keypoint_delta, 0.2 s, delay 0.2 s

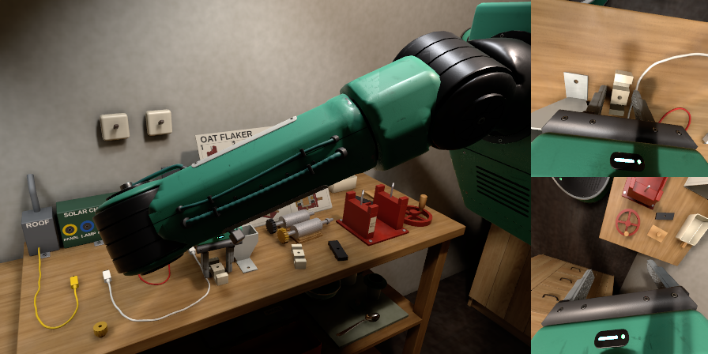R 580 254 1102, 0 100 0, -86 0 52, 100. L -97 579 754, 0 100 0, -91 0 -43, 48. Base. Camera 1447, 1 40 92, 100 -3 0

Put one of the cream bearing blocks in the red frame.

R500500500500500500500500500 L500500499528500514472500487 B500500500
